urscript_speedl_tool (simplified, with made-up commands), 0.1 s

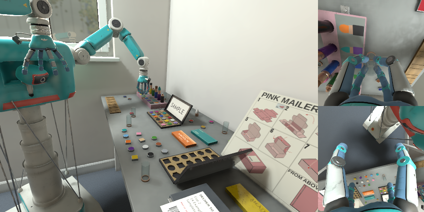R -430 95 651, 0 100 0, 63 0 78, 126, tips 0 -73 123, 72 0 123, 0 72 123, -72 0 123. L -101 302 1154, 0 100 1, -26 1 -97, 20, tips 0 16 123, 16 0 123, 0 -18 123, -18 0 123. Base. Camera 402, 1 33 94, 100 -4 0

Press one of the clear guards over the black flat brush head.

right: speedl(in_tool([0.000, 0.000, 0.000, 0.00, 0.00, 0.00]), a=5)
right: rq_move(0)
right: set_thumb([0.000, 0.000, 0.000])
right: set_index([0.000, 0.000, 0.000])
right: set_middle([0.000, 0.000, 0.000])
right: set_ring([0.000, 0.000, 0.000])
left: speedl(in_tool([0.007, -0.228, -0.120, 0.00, 0.00, -0.99]), a=5)
left: rq_move(244)
left: set_thumb([0.000, 0.000, 0.000])
left: set_index([0.000, 0.000, 0.000])
left: set_middle([0.000, 0.000, 0.000])
left: set_ring([0.000, 0.000, 0.000])
set_base([0.000, 0.000, 0.00])
